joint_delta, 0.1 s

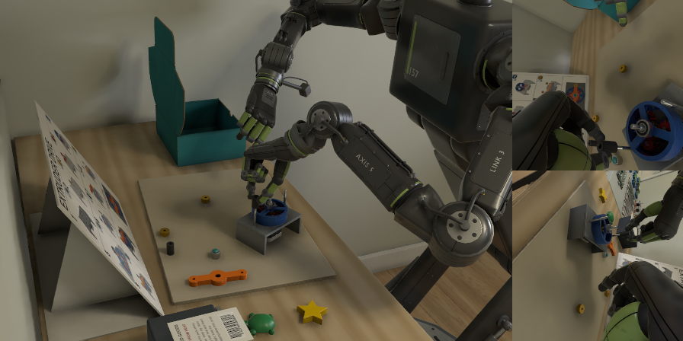R joints 62 72 -83 127 60 -33 -32, 426 -192 920, 54 -6 -84, 11 99 0, 57, tips 15 -2 124, 15 96 126, 6 43 74, -10 40 66, -21 39 59. L joints 43 29 -52 116 35 -74 -4, 477 46 927, 34 14 -93, -49 87 -4, 2, tips 15 -35 124, 16 -60 126, 7 -44 66, -10 -41 59, -22 -40 54. Torso joints 445. Base. Camera 826 994 1529, -30 -83 -48, -95 32 5

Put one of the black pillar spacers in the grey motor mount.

R500500500500500500500499t500500500m500500500r500500500l501500500 L489502495495491514498498t500495499i501506498m500500500r500500500l500500500 B500500500
